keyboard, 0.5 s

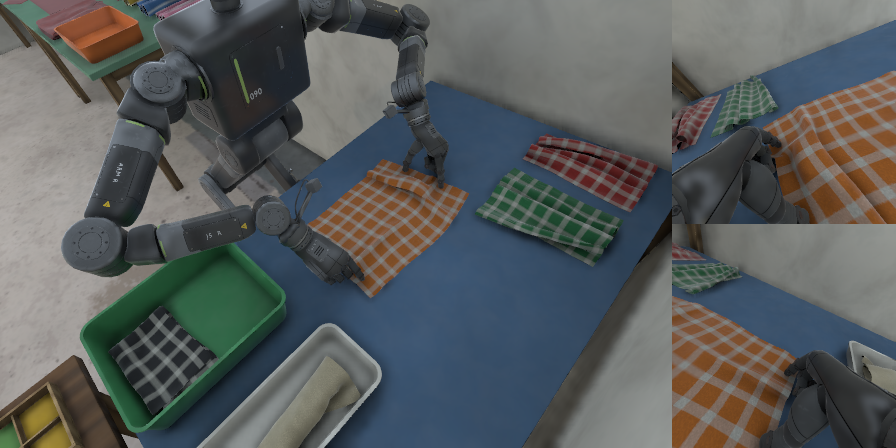R -66 726 442, 21 95 22, 74 -1 -67, 60, tips 15 -6 123, 15 94 126, 7 44 74, -10 40 66, -22 39 60. L 148 727 709, -21 95 -23, -75 0 66, 64, tips 16 6 124, 15 -104 124, 6 -43 74, -10 -40 66, -21 -39 60. Base. Camera 740, -9 79 61, 99 12 0

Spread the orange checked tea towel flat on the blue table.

R> a14 s13 k1 q1 z3 thumb 1 -4 0 index 0 2 0 L> x1 thumb -1 0 0
